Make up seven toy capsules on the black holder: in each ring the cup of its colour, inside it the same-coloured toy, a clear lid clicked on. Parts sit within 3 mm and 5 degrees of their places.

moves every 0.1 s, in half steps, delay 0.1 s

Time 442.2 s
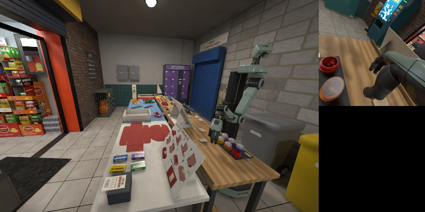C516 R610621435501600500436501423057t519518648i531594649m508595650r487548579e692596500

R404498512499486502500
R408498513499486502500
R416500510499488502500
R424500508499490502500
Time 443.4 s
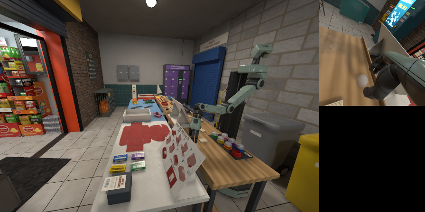C516 R576621439500600500450500413057t519518648i531594649m508595650r487548579e667572498

R502514497
R502530492
R502546488
R501550487
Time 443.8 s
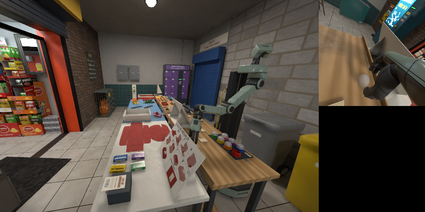C516 R577625437500600500450500413057t519518648i531594649m508595650r487548579e667572497

R502544492
R502530497
R502516501
R500504500
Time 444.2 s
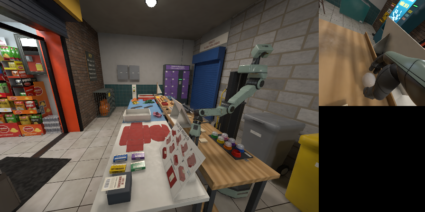C516 R577634436501600500450500413057t519518648i531594649m508595650r487548579e667572497

hold
Rt500503500i500499500m500498500
Rt500506500i500495500m500495500
hold
Rt500504500m500495500
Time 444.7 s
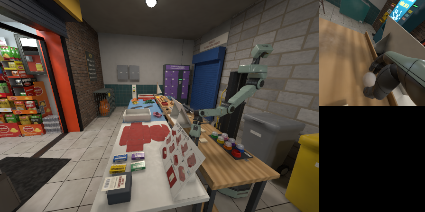C516 R577634436500600500450500413051t519521648i531591650m508591650r487548579e667572497

Rt500503500i500496500m500495500
Rt500503500i500496500m500495500
Rt500498500i500496500m500501500
Rt500502500i499500500m500499500
Rt501508499i499499500m500496499r500500498
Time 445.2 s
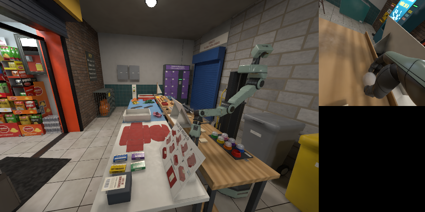C516 R577634436500600500450500413046t519522649i531587650m508588650r487548579e667572497

Rt501515498i499496499m500493498r500500496
Rt501516497i499494499m500493498
Ri499492499m500491498r500500496
Rr500500497
